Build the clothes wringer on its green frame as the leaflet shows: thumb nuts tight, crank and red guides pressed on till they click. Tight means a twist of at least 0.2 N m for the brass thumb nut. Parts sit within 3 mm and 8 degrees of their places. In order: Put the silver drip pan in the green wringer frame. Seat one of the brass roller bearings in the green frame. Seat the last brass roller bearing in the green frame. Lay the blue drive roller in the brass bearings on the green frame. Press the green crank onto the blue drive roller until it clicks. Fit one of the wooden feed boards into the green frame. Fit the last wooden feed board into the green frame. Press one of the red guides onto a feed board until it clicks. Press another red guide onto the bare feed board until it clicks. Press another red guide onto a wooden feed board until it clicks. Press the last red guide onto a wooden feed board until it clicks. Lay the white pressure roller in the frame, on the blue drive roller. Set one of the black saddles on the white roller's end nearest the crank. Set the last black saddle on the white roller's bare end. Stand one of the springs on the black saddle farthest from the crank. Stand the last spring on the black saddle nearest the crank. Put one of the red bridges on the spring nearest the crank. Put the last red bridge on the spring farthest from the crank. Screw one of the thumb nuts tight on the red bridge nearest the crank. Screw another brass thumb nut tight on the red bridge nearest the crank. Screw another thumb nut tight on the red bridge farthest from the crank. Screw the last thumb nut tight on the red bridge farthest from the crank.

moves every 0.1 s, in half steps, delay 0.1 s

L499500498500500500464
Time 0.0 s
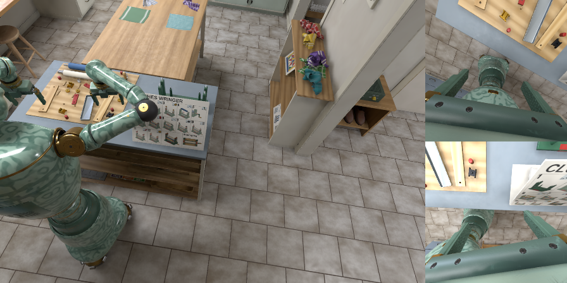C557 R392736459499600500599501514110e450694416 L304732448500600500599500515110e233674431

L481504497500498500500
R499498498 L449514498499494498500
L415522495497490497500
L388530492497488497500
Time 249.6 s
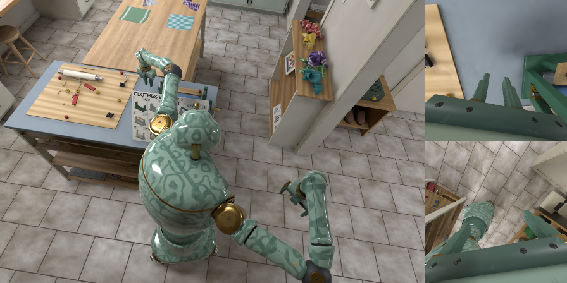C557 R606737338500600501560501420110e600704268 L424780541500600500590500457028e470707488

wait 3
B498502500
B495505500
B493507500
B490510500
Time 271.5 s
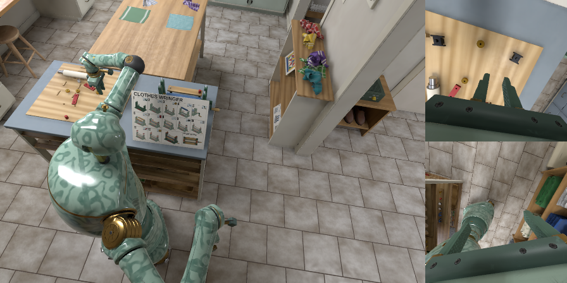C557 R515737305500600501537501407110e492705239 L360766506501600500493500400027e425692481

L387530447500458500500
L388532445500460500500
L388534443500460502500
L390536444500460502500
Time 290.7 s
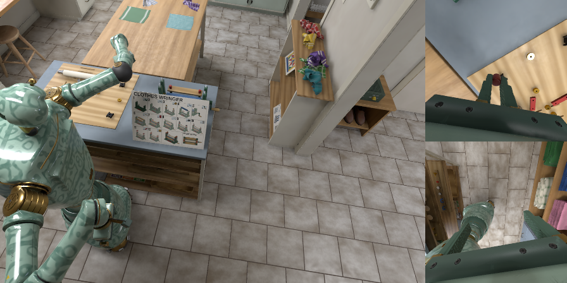C557 R429738308500600501512501401110e389704250 L397761543500600501419501441016e414697470

L589440424498508501500
L593442432498510501500
L595442437497510499500
L597442440497510499500
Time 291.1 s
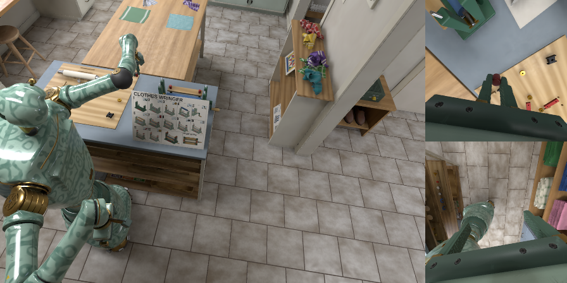C557 R429738308500600501512501401110e389704250 L416749527500600501415501447016e417690454

L602442445498510501500
L607450449498510501500
L610464451499510498500
L602502458499510498500
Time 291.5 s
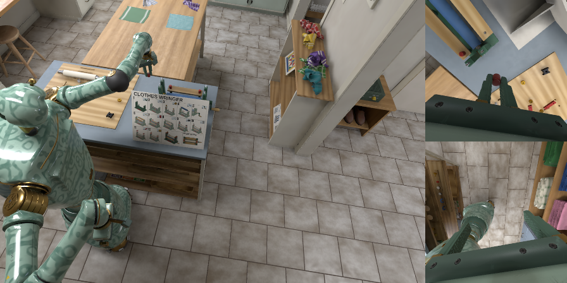C557 R429737308500600501512501401110e389704250 L438738516499600500412499453016e416685447

L586552465499510498500e513534495
L562596476499508498500e519554494
L538618486500508500500e519564494
L519616492502508499500
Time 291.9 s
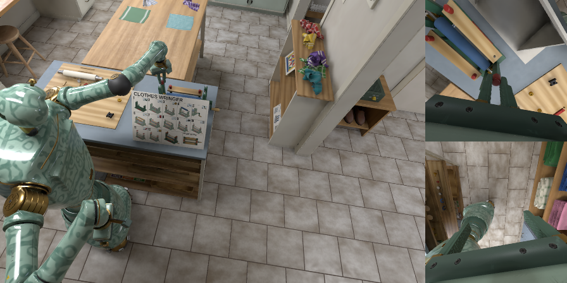C557 R429738308500600501512501401110e389704250 L453747509500600500409500458016e418692446

L507600496501508497500
L502576499
L500550500500502500500
L498530501
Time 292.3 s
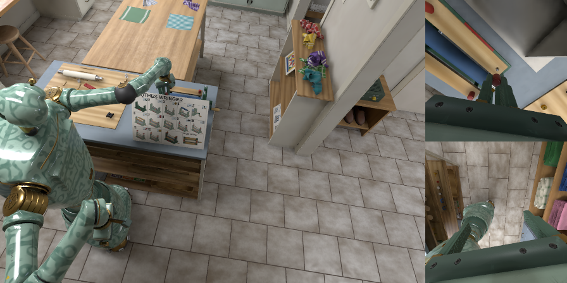C557 R429737308500600501512501401110e389704250 L456769508500600500407500462016e421705446

hold
hold
hold
hold
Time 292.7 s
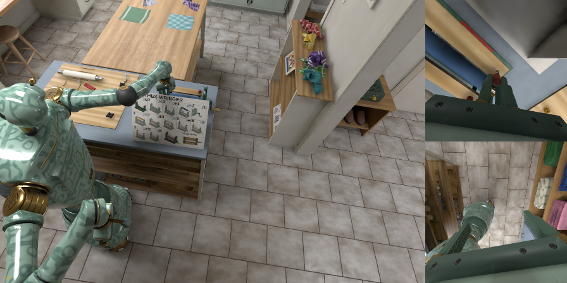C557 R429737308500600501512501401110e389704250 L456772508500600500407500463016e421706446

L498506496502502499500
L496514493
L497514495
L499508498
L498504501
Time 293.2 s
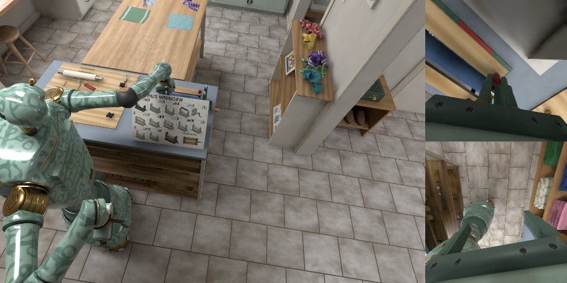C557 R429737308500600501512501401110e389704250 L456774507501600501407501464016e422707444

hold
hold
hold
hold
L499502498498500501500
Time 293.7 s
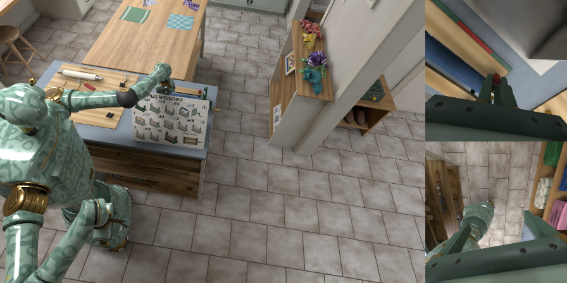C557 R429737308500600501512501401110e389704250 L456775507500600500407501463016e422708444

L499504498
L499508498
L500508500
L500508500
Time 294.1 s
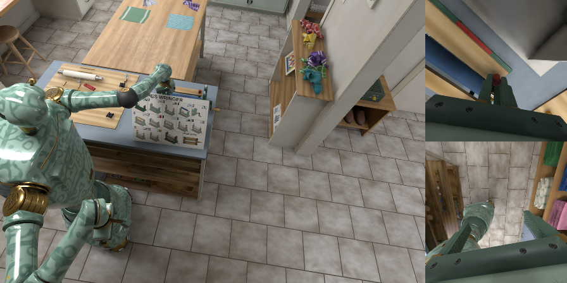C557 R429737308500600501512501401110e389704250 L455776507500600500407500463016e422708445

L499510498500498500500
L499512498
L499510498
L500510500
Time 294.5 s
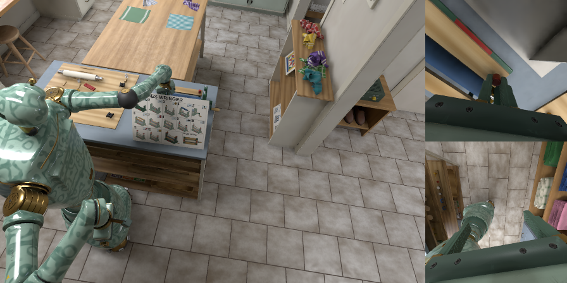C557 R429737308500600501512501401110e389704250 L455778507500600500407500463016e422710444

L500514500
L500518500
L500520500
L501500502500500500500
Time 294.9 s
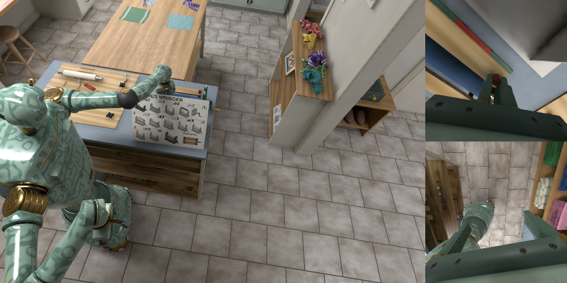C557 R429737308500600501512501401110e389704250 L455778507500600500407500463016e422710445

hold
hold
hold
hold
L501498502
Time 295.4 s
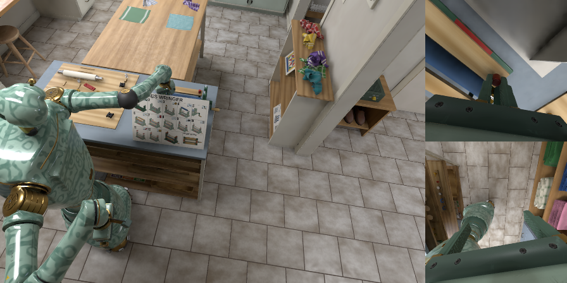C557 R429737308500600501512501401110e389704250 L455778507500600500407500463016e422710445

L501496502
hold
hold
hold
L500500500
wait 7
L500500500500500500512
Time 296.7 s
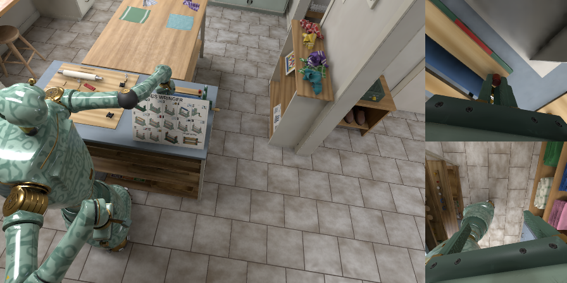C557 R429737308500600501512501401110e389704250 L455778507500600500407500463016e422710444

hold
hold
hold
L498490501500498500500
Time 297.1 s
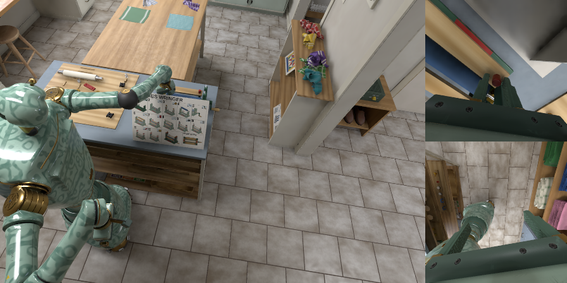C557 R429737308500600501512501401110e389704250 L456778507500600500407500463028e422710444

L498462501500494500500
L496430502500486500500
L489404504500462500500
L475396509498440501500
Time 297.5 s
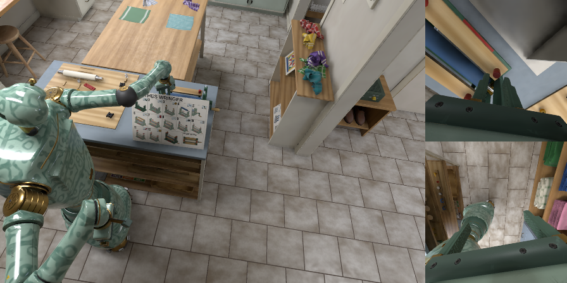C557 R429737308500600501512501401110e389704250 L455768508500600501411500455028e422706444

L457402517497428499500
L438414524500426500500
L420430530500428500500
L409444534498428501500e484454516
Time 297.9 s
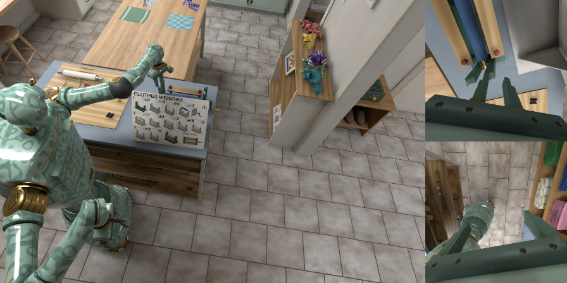C557 R429737308500600501512501401110e389704250 L445748512500600501445501417028e419693444

L400462538498428501500e485462522
L397476540498428501500e486470528
L395486541500430500500e488480529
L395494541501430502500e490488533
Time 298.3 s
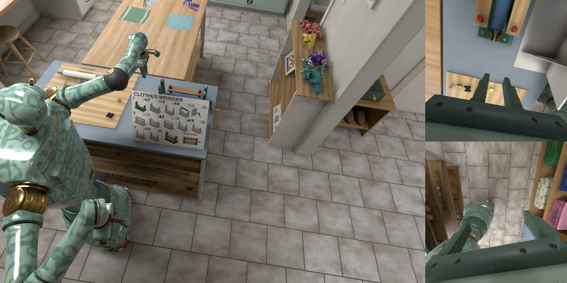C557 R429738308500600501512501401110e389704250 L424741520501600500495500400028e415684448

L393500542499428503500
L393506542498428501500
L393512542500428500500
L395514541501428502500
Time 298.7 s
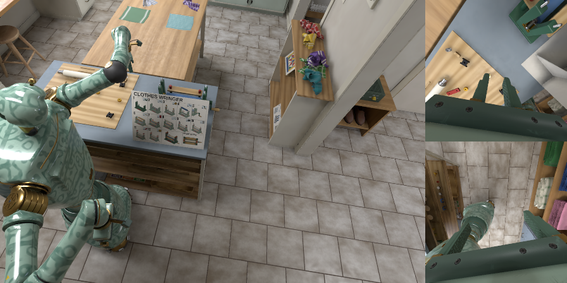C557 R429737308500600501512501401110e389704250 L402741529501600500546499411028e413682457

L397516540500430500500
L397518540498430496500
L401522540495430491500
L405522538494430485500
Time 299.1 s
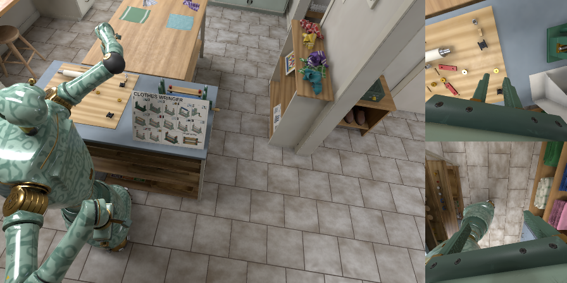C557 R429737308500600501512501401110e389704250 L378745540504600499588496452028e406682476

L407524539493432483500
L406526537490432482500
L407528539487432484500
L407530539485432485500
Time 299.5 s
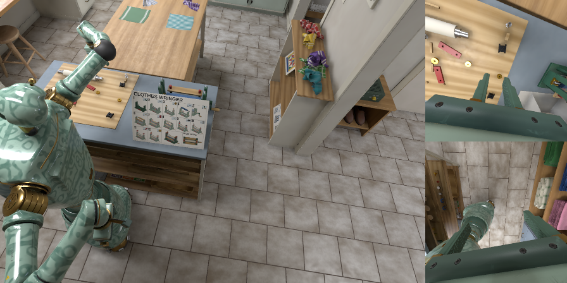C557 R429737308500600501512501401110e389704250 L358751548518598497598482502028e390680494

L409532538484434484500
L409534538482434484500
L411540537478434485500
L414544538476434486500
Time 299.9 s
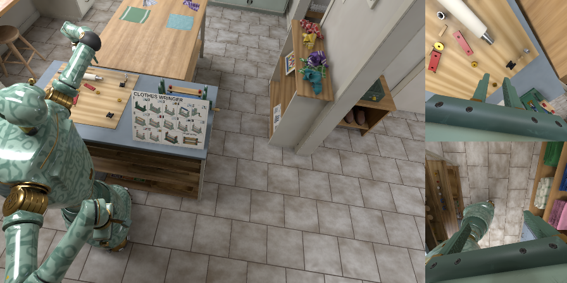C557 R429737308500600501512501401110e389704250 L338758556532595495582475551028e367684509

L417550536474436487500
L422558536474436485500
L429568532472436486500e397590533
L438572529470440487500e412610523
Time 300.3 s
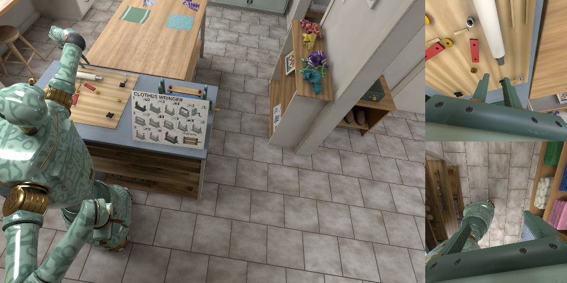C557 R429737308500600501512501401110e389704250 L323769563543590493551481584028e349693516

L459570520474450489500e432600512
L474560512477460492500e448578501
L488542507485472494500
L495526503491482496500
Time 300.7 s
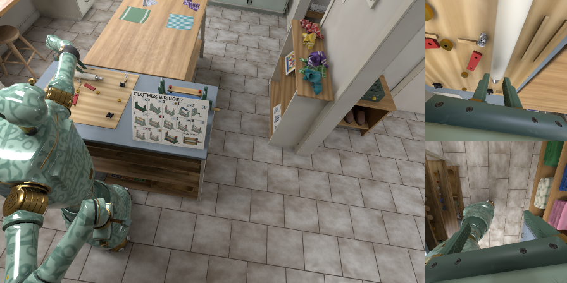C557 R429737308500600501512501401110e389704250 L315784566553585492517499598028e332716519

L499512503
hold
hold
hold
L500498500500500500500
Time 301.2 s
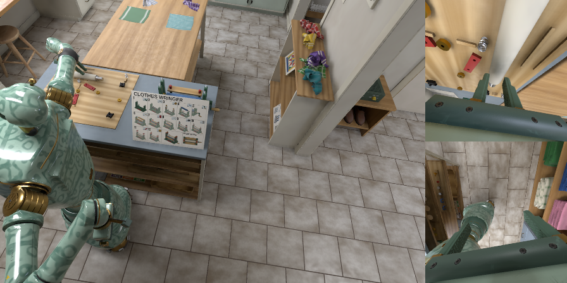C557 R429737308500600501512501401110e389704250 L315785566554584493514500599028e330717518

L500502500500500500530
L498512505
L498524508
L496538505
L498544501501500497500
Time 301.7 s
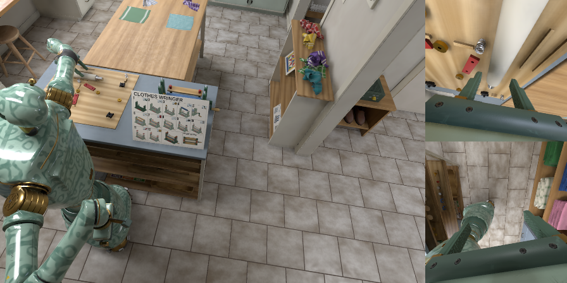C557 R429737308500600501512501401110e389704250 L315789567554584492514500599058e327722518

L500538500
L498528501
L498518501
L500510500
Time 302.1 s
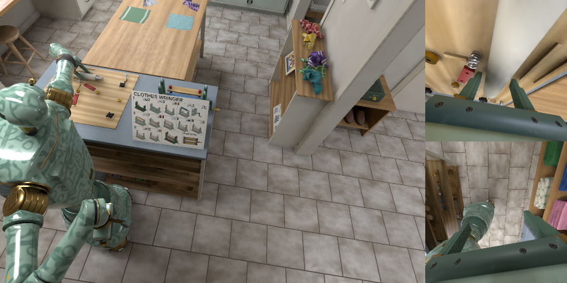C557 R429737308500600501512501401110e389704250 L315797567555583492514500599058e324727516

L500504500
hold
hold
L499500498500500500460
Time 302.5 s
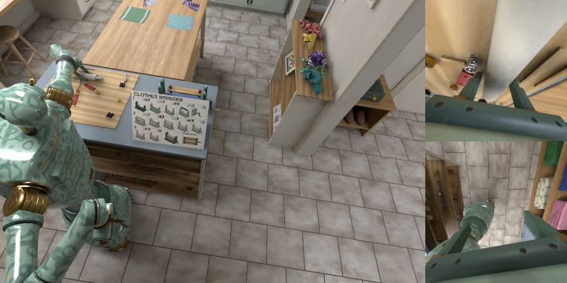C557 R429737308500600501512501401110e389704250 L315797568555583493514500599058e324727516

L500500500500500500460
L500500500500500500460
L498500501500500500490
L500492500500500500490
